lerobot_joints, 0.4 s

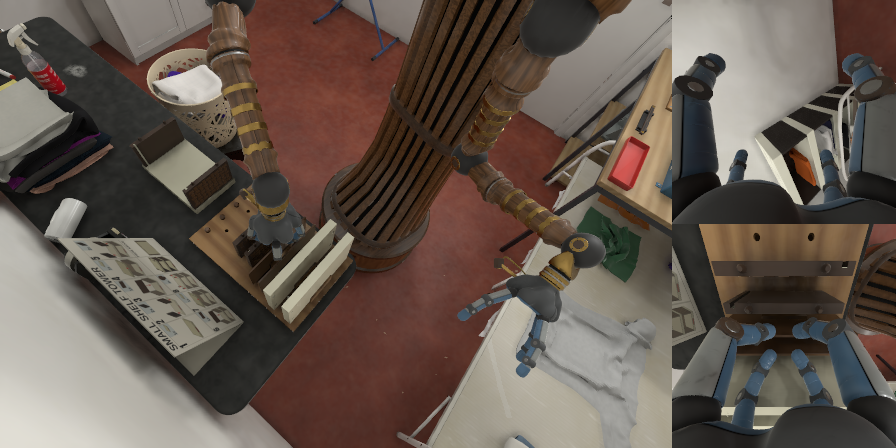R joints 3 84 -120 77 90 -60 -74, 657 112 897, 0 0 -100, -86 51 0, 41, tips 0 -30 179, 31 0 179, 0 30 179, -30 0 178. L joints 26 -8 50 123 54 -85 -21, 380 664 999, 81 14 -57, -40 -59 -70, 195, tips 0 110 179, 110 0 179, 0 -110 179, -110 0 179. Torso joints 479. Base. Camera 823 462 1803, -34 -29 -90, -80 60 10
{"right_j1.pos": 2.6, "right_j2.pos": 83.8, "right_j3.pos": -119.5, "right_j4.pos": 76.7, "right_j5.pos": 90.3, "right_j6.pos": -59.7, "right_j7.pos": -73.5, "right_grip.pos": 21, "right_thumb_x.pos": 0.0, "right_thumb_y.pos": -30.4, "right_thumb_z.pos": 178.9, "right_index_x.pos": 30.5, "right_index_y.pos": 0.0, "right_index_z.pos": 179.0, "right_middle_x.pos": 0.0, "right_middle_y.pos": 30.1, "right_middle_z.pos": 178.5, "right_ring_x.pos": -30.4, "right_ring_y.pos": 0.0, "right_ring_z.pos": 178.3, "left_j1.pos": 25.9, "left_j2.pos": -7.9, "left_j3.pos": 49.6, "left_j4.pos": 122.6, "left_j5.pos": 53.6, "left_j6.pos": -85.4, "left_j7.pos": -21.4, "left_grip.pos": 100, "left_thumb_x.pos": 0.0, "left_thumb_y.pos": 109.8, "left_thumb_z.pos": 178.8, "left_index_x.pos": 109.8, "left_index_y.pos": 0.0, "left_index_z.pos": 178.8, "left_middle_x.pos": 0.0, "left_middle_y.pos": -109.8, "left_middle_z.pos": 178.8, "left_ring_x.pos": -109.8, "left_ring_y.pos": 0.0, "left_ring_z.pos": 178.8, "t1.pos": 479.2, "forward.pos": 0.0, "left.pos": 0.0, "turn_left.pos": 0.0}

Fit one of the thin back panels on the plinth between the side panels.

{"right_j1.pos": 2.4, "right_j2.pos": 82.5, "right_j3.pos": -119.7, "right_j4.pos": 75.3, "right_j5.pos": 89.6, "right_j6.pos": -59.2, "right_j7.pos": -73.9, "right_grip.pos": 17, "right_thumb_x.pos": 0.0, "right_thumb_y.pos": -25.4, "right_thumb_z.pos": 178.9, "right_index_x.pos": 25.5, "right_index_y.pos": 0.0, "right_index_z.pos": 179.0, "right_middle_x.pos": 0.0, "right_middle_y.pos": 26.1, "right_middle_z.pos": 178.6, "right_ring_x.pos": -26.4, "right_ring_y.pos": 0.0, "right_ring_z.pos": 178.3, "left_j1.pos": 25.9, "left_j2.pos": -7.9, "left_j3.pos": 49.6, "left_j4.pos": 122.6, "left_j5.pos": 53.5, "left_j6.pos": -85.4, "left_j7.pos": -21.4, "left_grip.pos": 100, "left_thumb_x.pos": 0.0, "left_thumb_y.pos": 109.8, "left_thumb_z.pos": 178.8, "left_index_x.pos": 109.9, "left_index_y.pos": 0.0, "left_index_z.pos": 178.8, "left_middle_x.pos": 0.0, "left_middle_y.pos": -109.9, "left_middle_z.pos": 178.8, "left_ring_x.pos": -109.9, "left_ring_y.pos": 0.0, "left_ring_z.pos": 178.8, "t1.pos": 479.1, "forward.pos": 0.0, "left.pos": 0.0, "turn_left.pos": 0.0}
